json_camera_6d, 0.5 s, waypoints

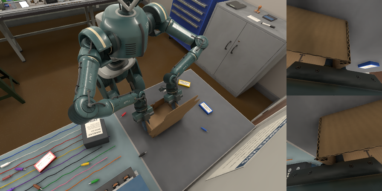R 22 184 858, 24 88 42, 82 -41 40, 9. L 204 88 948, 24 88 41, 81 -42 40, 9. Base. Camera 813, 9 -60 -79
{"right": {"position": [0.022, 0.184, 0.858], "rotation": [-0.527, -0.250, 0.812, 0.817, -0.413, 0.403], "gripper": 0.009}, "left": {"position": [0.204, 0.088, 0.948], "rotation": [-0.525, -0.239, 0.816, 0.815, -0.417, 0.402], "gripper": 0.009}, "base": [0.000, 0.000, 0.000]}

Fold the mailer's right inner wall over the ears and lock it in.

{"right": {"position": [0.022, 0.161, 0.831], "rotation": [-0.547, -0.316, 0.776, 0.816, -0.407, 0.410], "gripper": 0.072}, "left": {"position": [0.205, 0.065, 0.922], "rotation": [-0.540, -0.311, 0.782, 0.818, -0.414, 0.399], "gripper": 0.072}, "base": [0.000, 0.000, 0.000]}
